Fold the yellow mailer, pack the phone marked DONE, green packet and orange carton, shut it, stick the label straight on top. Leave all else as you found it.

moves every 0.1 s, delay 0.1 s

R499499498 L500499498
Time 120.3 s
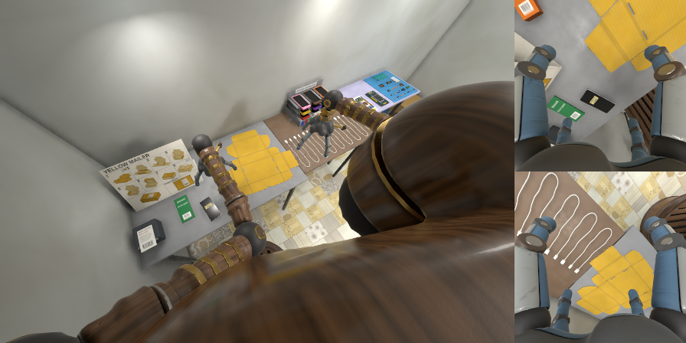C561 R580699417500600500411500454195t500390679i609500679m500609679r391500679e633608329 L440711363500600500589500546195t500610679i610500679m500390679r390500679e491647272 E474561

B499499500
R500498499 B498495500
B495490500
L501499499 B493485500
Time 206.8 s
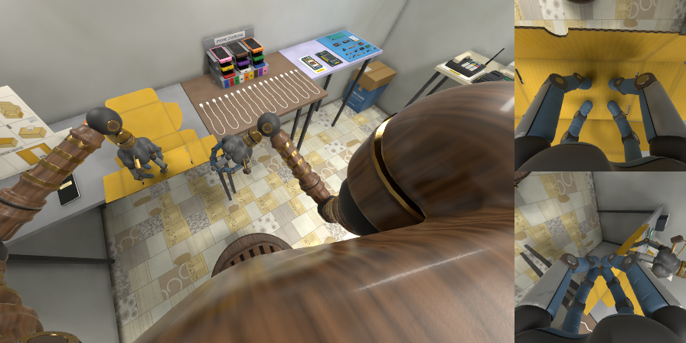C561 R455654346426564479437446556012t500484679i515500679m500515679r485500679e572668306 L384665348500600500476500403050t500534678i535500678m501465678r465500678e340605254 E474561

Lt500498499i495500498m499505498r504500498
Lt500494498i491500497m499510497r509500497
R499500500 Li489500496m499511496r510500496
Lt500492498i489500496m500511496r511500496
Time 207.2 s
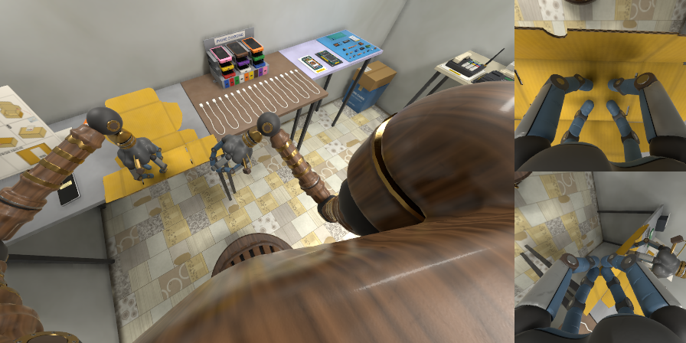C561 R455654346426564479437446556012t500484679i515500679m500515679r485500679e572668306 L384665348500600499476499403042t500532677i530500676m500470676r470500676e341605254 E474561

hold
Lt500505503i510500504m500490504r490500504
Lt500510505
Lt500512506r488500505
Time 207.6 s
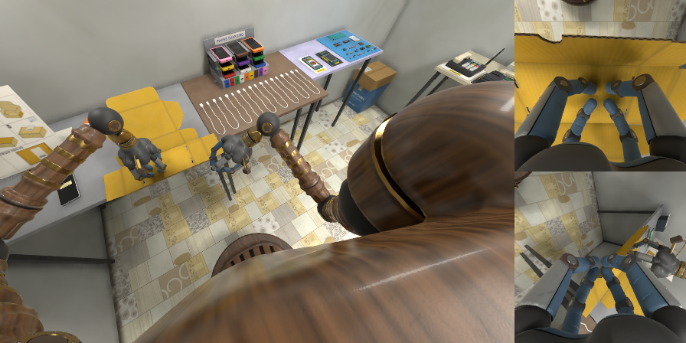C561 R454654346426564479437446556012t500484679i515500679m500515679r485500679e572668306 L383666348500600498476498403032t500527675i525500675m500476674r475500675e341605255 E474561

Re511495509 L502508500502500500500t500512506i511500505m500488505r490500505
Re521490517 L502508499t500513506i511500505m500489505r490500505
Re524487519 Lt500514506i511499505m500488505r489500505
Re523486518 Lt500514506i512499504r489499504
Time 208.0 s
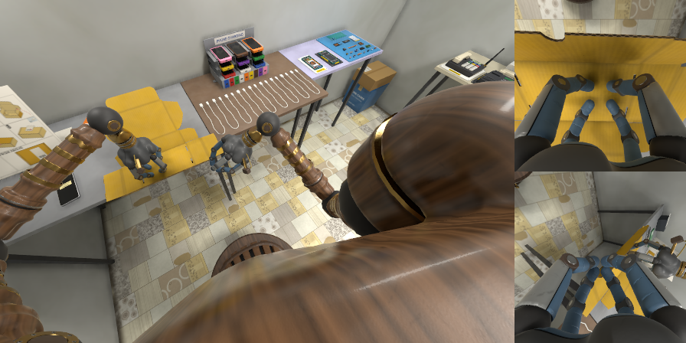C561 R454654346426564479437446556012t500484679i515500679m500515679r485500679e577666310 L383665348500600500476500403041t500530677i530501677m500470677r470501677e341605254 E474561

Re522485518 Lt500515506i512499504m500488504r488499504
Re521484518 Lt500515506i512499504m500489504
Re520483518 Lt500516506i512499504m500489504r489499504
Re520483518
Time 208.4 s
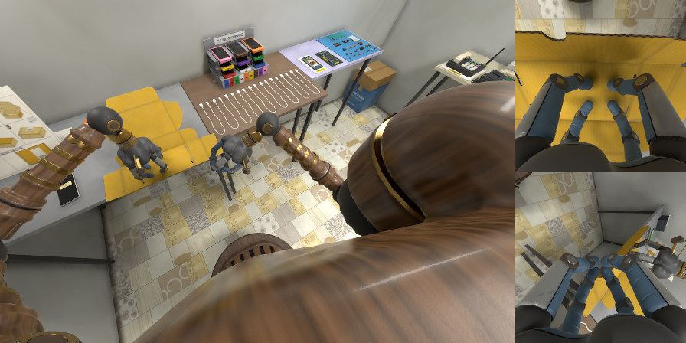C561 R454654346426564479437446556012t500484679i515500679m500515679r485500679e586659318 L383665349500600500476500403046t500532678i534500678m500466678r466500678e340605254 E474561

Re519482519 Lt500516505
Re518481519 Lt500516505i509499504
Re517480518 Lr492499503
Re516479518 Lt500515504
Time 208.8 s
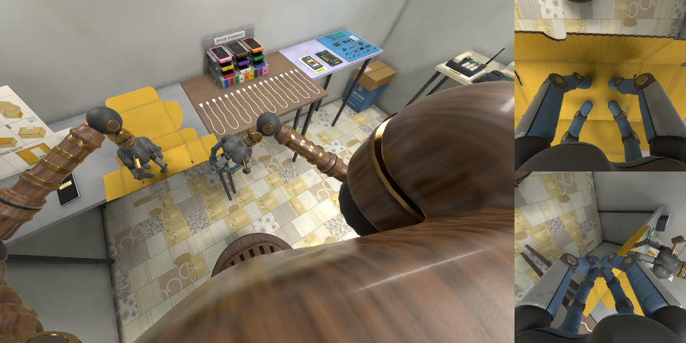C561 R454654346426564479437446556012t500484679i515500679m500515679r485500679e595651327 L383665349500600500476500403051t500534679i536500679m500464679r464500679e340605254 E474561

Re515478519 Lt500515504
Re512482515 Lt500514504m501493503
Li508499503m501494503r494499503
Lt500512504
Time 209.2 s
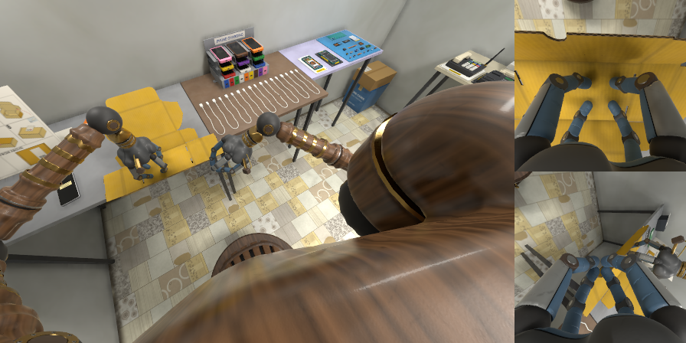C561 R454655346426564479437446556012t500484679i515500679m500515679r485500679e601642334 L383665348500600500476500403054t500537679i536500679m500463679r464500679e340605254 E474561

Lt500511504i507499503r494498502
Lt500510503m501495502r495498502
Lt500509503
Lt500508503
R494506498 Lt500507503i506499503m501496502
R487515496500501500500 Lr496498502
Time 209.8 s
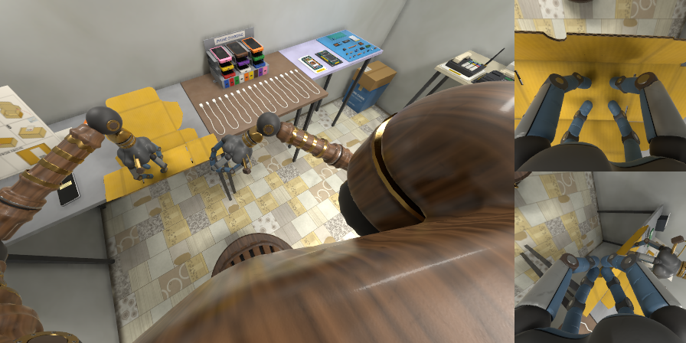C561 R454655346426564479437446556012t500484679i515500679m500515679r485500679e601642334 L383665349500600501476500403054t500537679i536500679m500463680r464500680e340605254 E474561

R483520495500502500500 Lt500506502i505499502r496499501
R483521496500502500500 Lm501497501
R484514500 Lt500505502r497499501
R486504507501501499500 Lt500504502m501498501
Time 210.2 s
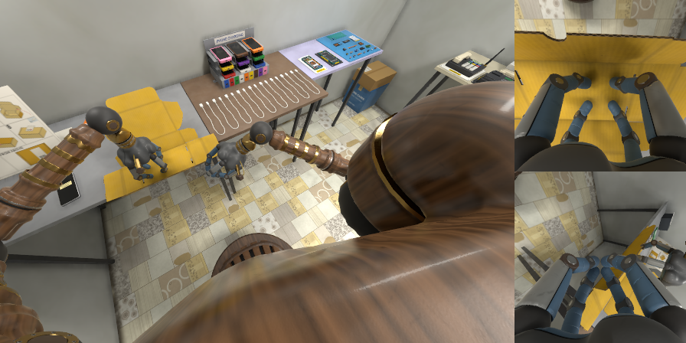C561 R447663345426564480438446557012t500484679i515500679m500515679r485500679e597646333 L383665349500600501476501403054t500537679i536500679m500463680r464500679e340605254 E474561

R489495514501500497500
R491489519501499495500 Lt500504502i504499502m501499501r498499501
R491486521502499494500m500501500 Lt500503502
R490485521502498493500 Lm501500501
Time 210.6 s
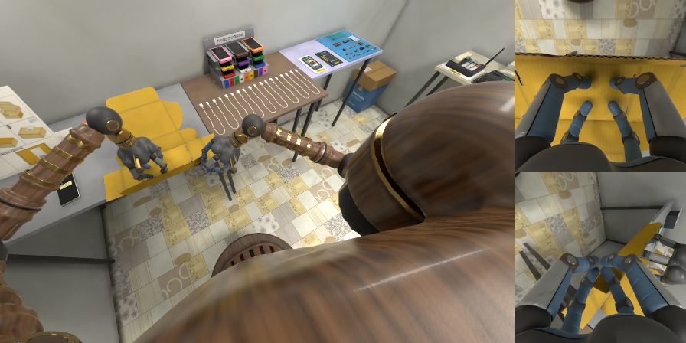C561 R442661351430568480435449556011t500484679i515500679m500515679r485500679e590644341 L383665348500600500476500403054t500537679i536500679m500463680r464500679e340605254 E474561

R487486520502498492500 Lt500502501r499499500
R483488517503497492500m499503501 Li503500501m501501500
R480490514503496493500 Lt500502501
R478491512502496493500e469473533 Lt500501501
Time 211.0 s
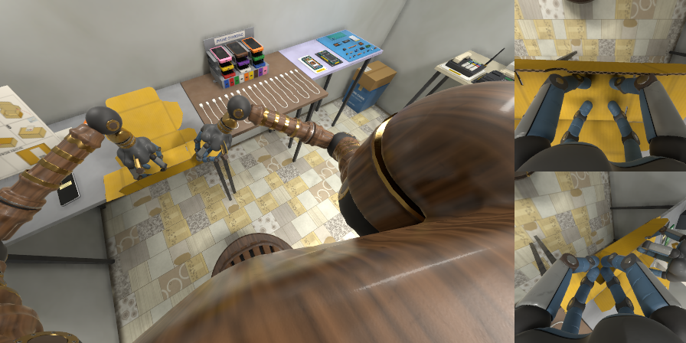C561 R436655360439577480426455551010t500484679i515500679m500514678r485500679e579634357 L383665348500600500476500403054t500537679i536500679m500463679r463499679e340605254 E474561

R476492506502494495500m499504502e469476528 Lm501502500r500500501
R475492499502491498500e470483520 Lt500500501i502500501
R476494491501489500500e472489513 Lm502503500r501500500
R479497484500488501500m501500500e474491509 L501512498
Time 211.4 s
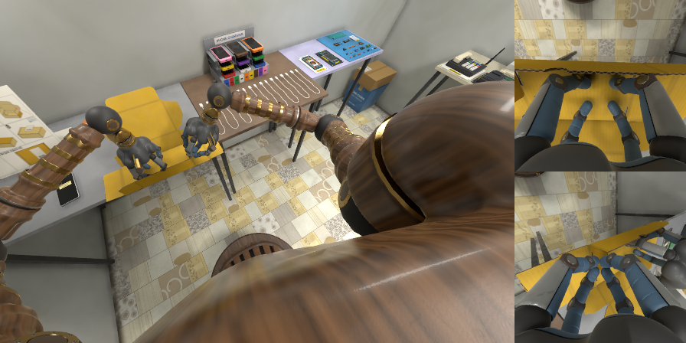C561 R426652361447581476418459540013t500484679i513498678m499517679r485500679e565623369 L384664348500600500476500403054t500536679i536500679m500463679r464499679e341604254 E474561

R482500480500487501500i504502502 Lt500499500i501500501m501503500r501501500
R485503478500486500500i505502502m501498499 Li501501501m501503500r502501500
R490503484500490500500i505502502
R496501493 Lr502502500
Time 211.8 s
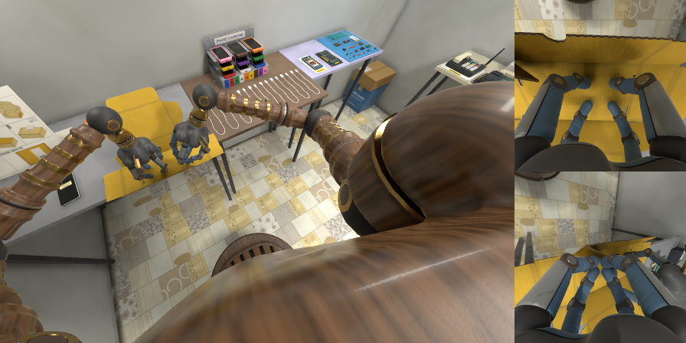C561 R419652352453581465412459523013t500484679i515500678m500517679r485500679e554620372 L384665348500600500476500403051t500536679i536499679m501465679r464499679e341605254 E474561

R500500499 Lt500499500i500501501
Ri502500501 Li500502501m500501500r503502500
Ri502499501 Lt500498500
hold
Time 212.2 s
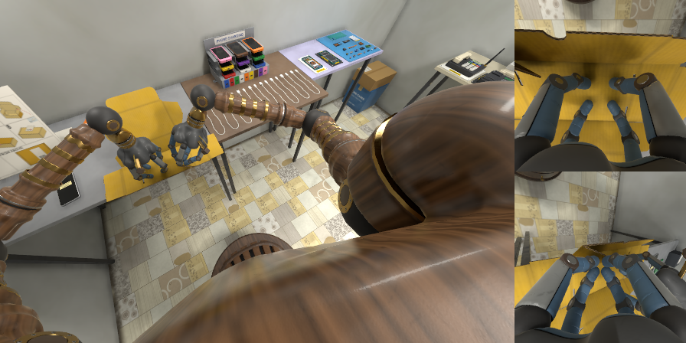C561 R419652351453581465412458522012t500484679i517501679m500516679r485500679e553620372 L384665348500600500476500403051t500536679i536499679m501466679r465500679e341605254 E474561

R500495503i501499501 Li499502501
R502478515i501499501
R505467528500501501500i500499501 Lt500498500i499503501m499501500
R512474536499505502500i499499500e513488506 Lt500497500
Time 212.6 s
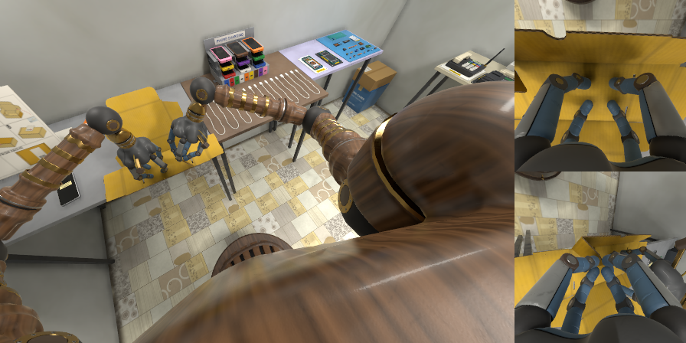C561 R419646356453581465412458523012t500484679i518500680m500516679r485500679e553618374 L384665348500600500476500403050t500536679i536499679m501466679r466500679e341605254 E474561

R518488540498509504500i498500499e524499498 Lr500501500
R521501544497511505500e528510491 Li498504501
R519510546497511505500e523514488 Li498504500m499500500
R511518546497507503500e509511492 Lr499501500
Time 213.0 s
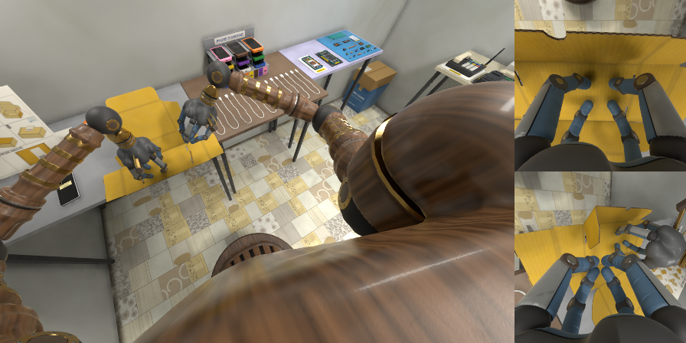C561 R426642375443576469419454536012t500484679i516500679m500516679r485500679e562616374 L384664348500600500476500403049t500535679i535499679m500466679r466500679e341604254 E474561

R503523546498502502500e494504499
R496527545499497500500e481498505 Lt500498499i499504500
R492529544499494499500e471492509 Li499504500
R490530544499494499500e464489510
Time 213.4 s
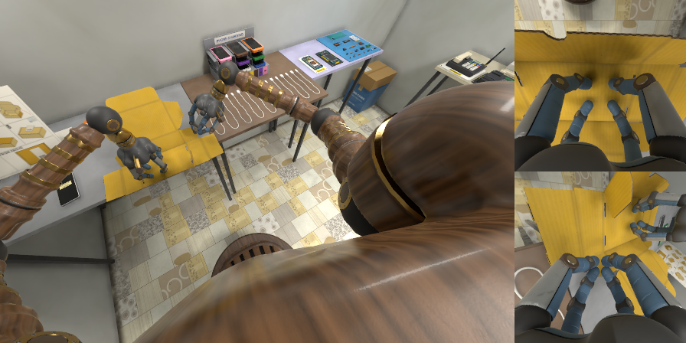C561 R427653396442574466420454537012t500484679i516500679m500516679r485500679e561619372 L384665348500600500476500403049t500535679i534500679m500466679r466500679e340604254 E474561

R488529542499494500500e459488509
R483525537499496504500e457492506 Lr499500500
R478520529497498507500 Li501502501m500499500
R479513513495500511500 Lt500498500i501501501
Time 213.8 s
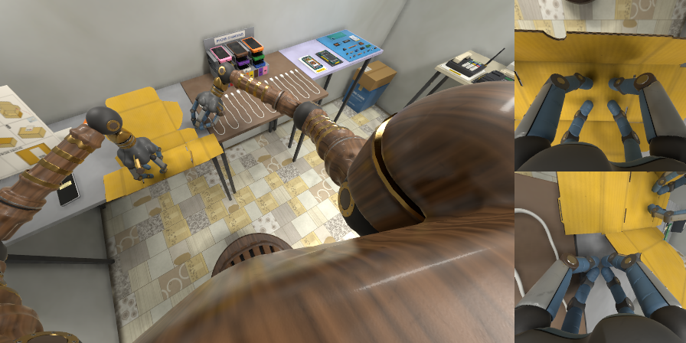C561 R421664413442570458419452533011t500486678i516500679m500516679r486500678e544615375 L384665348500600500476500403049t500535679i533502678m500466678r466500678e341605254 E474561

R481510497494501514500 Lr499500501
R483510489493501515500t500495502r494498502 Li502501501
R484509485492500515500t500494503r493497503 Lm500500501r498501501
R489505481493501512500t500493504r491495504 Li503500501
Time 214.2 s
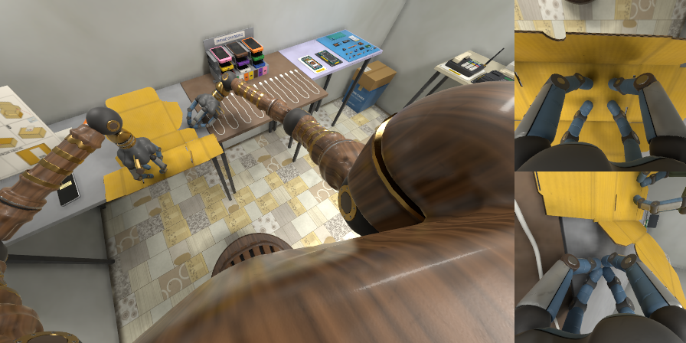C561 R413665414429552452430440539009t500488677i516500679m501517679r491504676e535619373 L383665348500600500476500403050t500534678i533501678m500465678r466500678e340605254 E474561

R494503477495502508500t500493504r490495505
R502499477498505503500t500493503r491494504e527524486
R508493478501509499500r492494503 Lt500499501i504499502r498501502
R511488479502512496500t500499500i501498500r493493502
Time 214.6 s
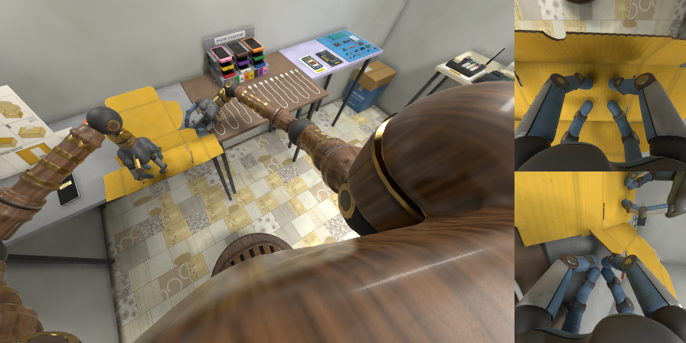C561 R413663406424546454436438544015t500481681i515502679m500516679r484502679e541627368 L384665348500600500476500403049t500534678i533502678m500465678r466500678e341605254 E474561

R511485479502514494500t500503498i501498500r496496501 Lm499500502
R509485480502514493500t500504498r503501499 Li504498502
R507488481502514492500i502499501r505503498 Lr497501502
R504491483502515491500i503499501r505503498 Lt500500501i504498502r497501501
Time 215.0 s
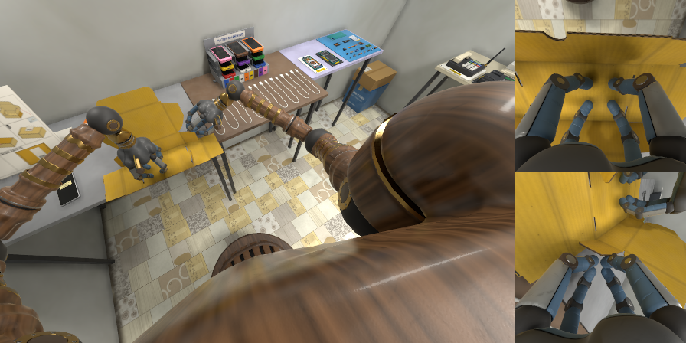C561 R417657399421555473440442555013t500483679i514500678m500516679r480497680e558634362 L384664348500600500476500403049t500534679i534501679m500466679r466500679e340604254 E474561

R501493485501516491500r503502499e513496500 Li504498502
R499494485501516491500i503499502 Lr496500501
R499495485501515490500i503499502 Lt500501500m499499501
R499495486500516490500i503499502 Li505498502
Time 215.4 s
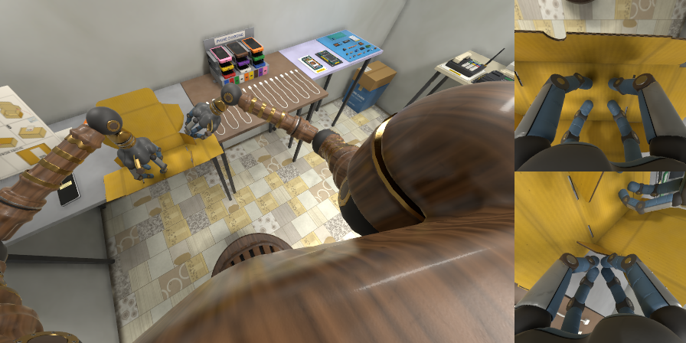C561 R418655393426567494448448568012t500484679i515500678m500516679r484500679e565634361 L384665348500600500476500403049t500534679i534501679m500466679r465500679e340605254 E474561

R497494486500516491500i503499501
R493494485500516492500 Li505497501
R490495485499517493500
R487496486499517494500
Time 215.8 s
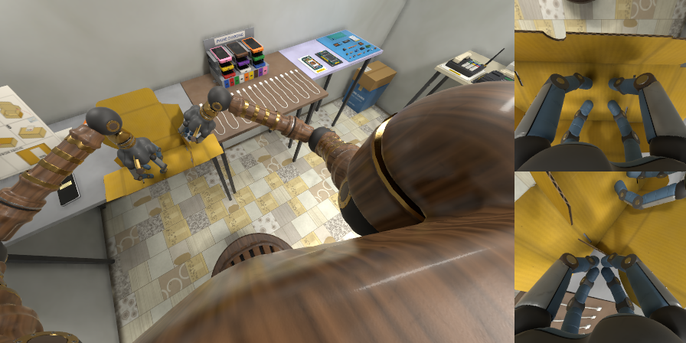C561 R417653387436576511460454580012t500484679i516500679m500516679r484500679e561633363 L384665348500600500476500403049t500535679i534501679m500466679r465501679e340605253 E474561

R483496488499516495500e469496507
R478498490499514497500e467496506 Li504498502m499498501
R474500493500512499500e467498503
R472503497501509500500e469499501 Lr497499501
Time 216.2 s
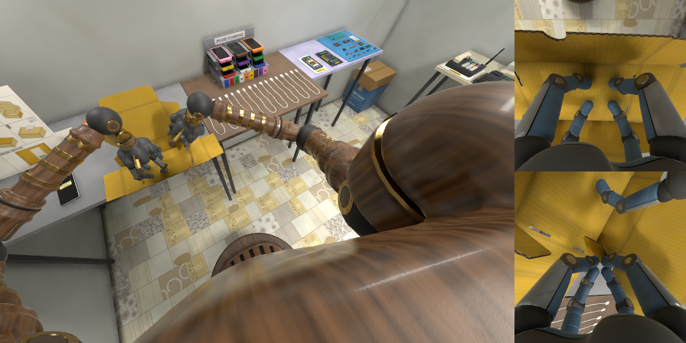C561 R409651383444579524478457588012t500484679i516500679m500516679r484500679e548632365 L384665348500600500476500403049t500535679i535500679m500466679r465501679e341605254 E474561

R472506501501506501500e472498500
R479506502500504501500
R491503501
Ri502500501 Lm499498501
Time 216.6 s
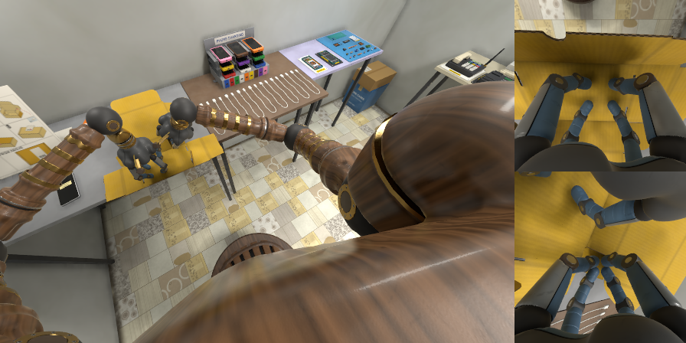C561 R399653384446579529486457589012t500484679i517499679m500516679r484500679e537631365 L384665348500600500476500403049t500534678i535500679m500465679r465500679e341605254 E474561

R501500500 Lt500501501
Ri501500501 Lr497499502
hold
Ri500500501
